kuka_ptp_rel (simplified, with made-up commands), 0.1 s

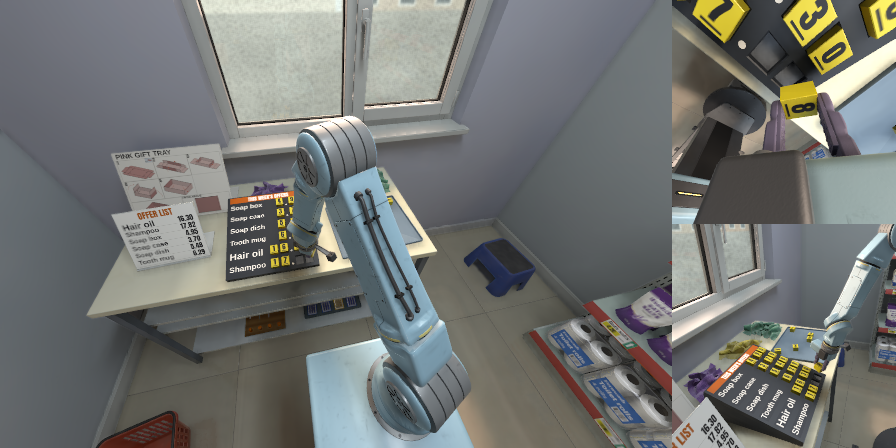R joints -23 37 0 122 -29 12 -17, 498 166 81, 22 0 -98, 85 -48 19, 32. Torso joints 524. Camera 18 168 732, 67 -14 -73, -21 -98 0

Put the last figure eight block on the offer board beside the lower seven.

PTP_REL {A1 -1.16, A2 0.17, A3 -0.20, A4 -0.04, A5 -1.58, A6 -0.18, A7 -1.29}
GRIP(1.5)
